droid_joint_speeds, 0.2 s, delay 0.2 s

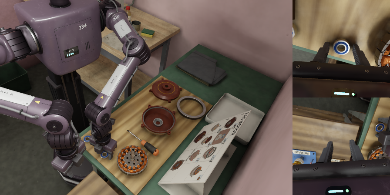R joints 118 49 -129 104 -69 13 -58, 478 -271 172, 0 1 -100, -34 94 1, 39. L joints 88 -15 -122 68 -60 10 106, 434 -115 27, 0 0 -100, 94 34 0, 55. Torso joints 815. Base. Camera 865 -371 924, -45 53 -72, 70 71 8

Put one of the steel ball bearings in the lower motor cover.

[0.00, 0.00, 0.00, 0.00, 0.00, 0.00, 0.00, 0.65, 0.00, 0.01, 0.00, 0.01, 0.00, 0.00, 0.00, 0.86, 0.000, 0.000, 0.000, 0.00]
